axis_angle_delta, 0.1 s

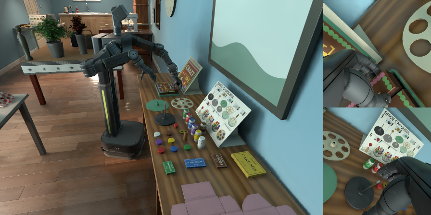R 392 -379 288, 0 0 -100, 100 0 0, 81, tips 13 -10 103, 18 89 104, 3 90 105, -11 90 102, -24 88 86. L 580 -24 66, -24 -9 -97, -92 -30 25, 32, tips 13 -17 104, 20 -61 105, 5 -62 106, -8 -36 48, -18 -34 43. Base. Camera 671 -1563 806, -12 84 -53, 99 16 2

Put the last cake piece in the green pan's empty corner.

right position: 0.0 0.0 0.0; rotation: -0.09 1.00 0.02 0.1; thumb: 0.0 0.0 0.0
left position: 0.0 0.0 -1.1; rotation: -0.67 0.74 0.00 0.1; gripper: 1.8; thumb: -0.1 -0.7 -0.1; index: -0.1 0.4 -0.1; middle: 0.0 0.4 -0.1; ring: 0.0 0.1 0.0; little: 0.0 0.0 0.0
base: 0.0 0.0 0.0
